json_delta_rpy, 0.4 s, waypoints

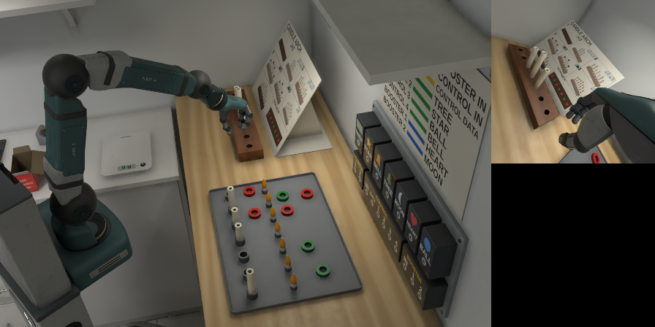R 572 -38 167, 1 0 -100, 99 -11 1, 28, tips 15 25 125, 24 68 125, 6 69 126. Base. Camera -260 -1078 1131, 49 59 -64, 73 -68 -7

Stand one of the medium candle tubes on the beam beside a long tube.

{"arm": {"position": {"x": -122.7, "y": -112.1, "z": -27.2}, "rotation": {"roll": -0.2, "pitch": 0.3, "yaw": -17.1}, "thumb": {"thumb_x": 0.0, "thumb_y": 0.3, "thumb_z": 0.0}, "index": {"index_x": 0.0, "index_y": -0.1, "index_z": 0.0}, "middle": {"middle_x": 0.0, "middle_y": 0.1, "middle_z": 0.0}}, "base": {"forward": -0.2, "left": 0.0, "turn_left": 0.0}}
